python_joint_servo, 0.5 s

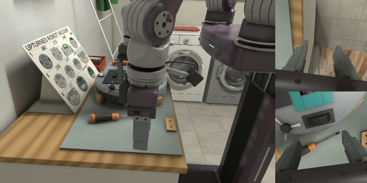R joints -36 43 21 82 0 35 -50, 424 77 148, 0 0 -100, -100 7 0, 80. L joints 37 29 30 90 1 31 -44, 381 432 172, 1 0 -100, 10 99 0, 52. Torso joints 797. Base. Camera 386 755 436, 2 -89 -46, -100 -4 3
right.servo_j([-0.629, 0.752, 0.361, 1.423, 0.004, 0.603, -0.873])
right.gripper.move(0.080)
left.servo_j([0.650, 0.503, 0.529, 1.569, 0.011, 0.535, -0.760])
left.gripper.move(0.052)
torso.move(0.797)
base.move(0.000, 0.000, 0.000)

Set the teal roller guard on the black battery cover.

right.servo_j([-0.625, 0.770, 0.320, 1.479, 0.004, 0.572, -0.938])
left.servo_j([0.650, 0.484, 0.584, 1.533, 0.009, 0.533, -0.758])
torso.move(0.801)
base.move(0.000, -0.001, 0.000)
